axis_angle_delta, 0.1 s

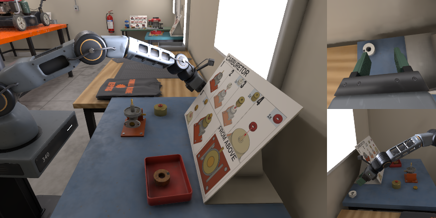R 757 285 80, 75 9 -66, 11 -99 -1, 59. Camera 591 -518 427, -3 87 -48, 100 4 0

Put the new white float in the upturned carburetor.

position: 0.2 0.1 -0.1; rotation: 0.05 -0.73 0.68 0.3
